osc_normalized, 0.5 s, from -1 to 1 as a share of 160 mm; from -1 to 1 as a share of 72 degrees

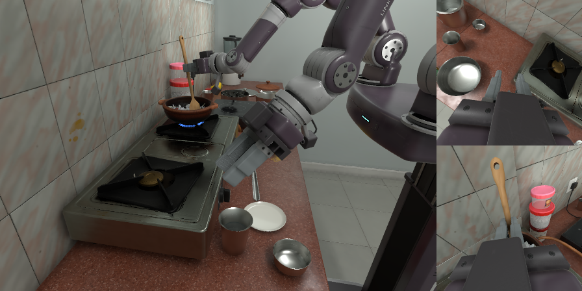R 687 -212 340, 86 -47 -21, -48 -88 -2, 11. L 456 367 281, 64 29 -71, 42 -91 1, 34. Base. Camera 415 739 511, 14 -88 -44, -99 -17 2

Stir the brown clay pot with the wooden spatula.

[0.335, 0.052, 0.006, 0.002, 0.003, -0.121, 1.00, 0.003, 0.004, -0.002, 0.000, 0.000, 0.000, 0.29, 0.000, 0.000, 0.000]
